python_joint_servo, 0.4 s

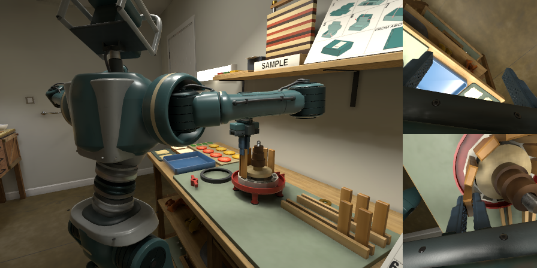R joints 95 53 -95 111 -87 89 -1, 426 -224 214, 0 0 -100, 86 -52 0, 11. L joints 145 84 -116 125 -69 110 -137, 302 359 353, 0 0 -100, 0 100 0, 110. Torso joints 489. Base. Camera -351 -561 461, 80 56 -20, 57 -82 -2
right.servo_j([1.663, 0.933, -1.658, 1.946, -1.524, 1.545, -0.018])
right.gripper.move(0.011)
left.servo_j([2.536, 1.468, -2.029, 2.174, -1.196, 1.926, -2.389])
left.gripper.move(0.110)
torso.move(0.489)
base.move(0.000, 0.000, 0.000)

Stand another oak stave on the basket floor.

right.servo_j([1.643, 0.933, -1.666, 1.947, -1.545, 1.526, -0.016])
right.gripper.move(0.000)
